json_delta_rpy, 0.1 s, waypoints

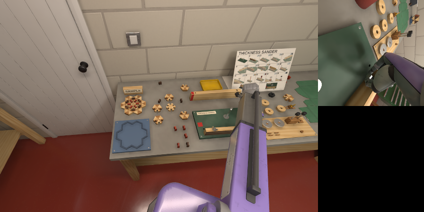R 643 -165 47, -60 5 -80, 38 -86 -34, 0, tips 15 34 121, 16 62 122, 6 35 84, -9 31 76, -17 31 67. Base. Camera 27 195 831, 57 20 -80, 33 -94 0

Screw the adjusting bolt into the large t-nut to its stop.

{"arm": {"position": {"x": -2.0, "y": 4.0, "z": -0.8}, "rotation": {"roll": -37.6, "pitch": -19.1, "yaw": 7.3}, "thumb": {"thumb_x": 1.1, "thumb_y": 10.4, "thumb_z": -3.1}, "index": {"index_x": 1.2, "index_y": -10.9, "index_z": -3.0}, "middle": {"middle_x": 0.4, "middle_y": -2.2, "middle_z": -6.1}, "ring": {"ring_x": 0.1, "ring_y": -1.4, "ring_z": -5.4}, "little": {"little_x": 1.7, "little_y": -1.8, "little_z": -6.2}}, "base": {"forward": -0.1, "left": 0.4, "turn_left": 0.0}}
